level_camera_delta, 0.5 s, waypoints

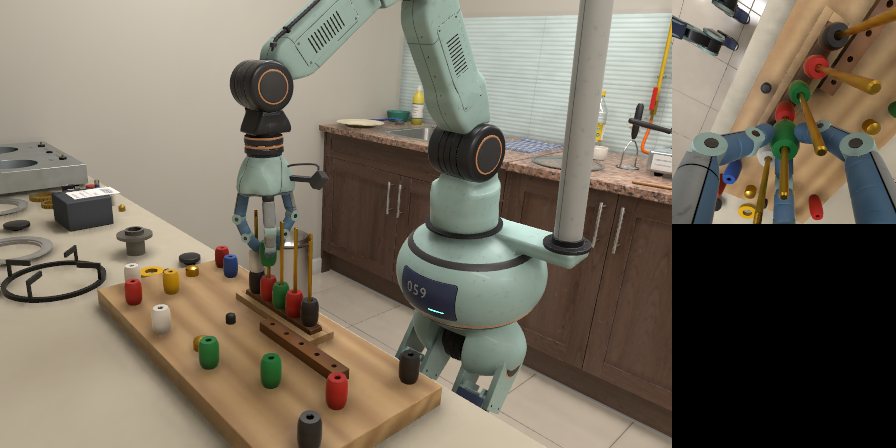R -99 304 802, 4 100 1, -75 3 -67, 22, tips 0 -18 146, 17 10 146, -17 10 146. Base. Camera 450, 1 31 95, 100 -4 0

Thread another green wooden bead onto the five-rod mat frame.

R500482500500500500499t500499500i501501500m499501500
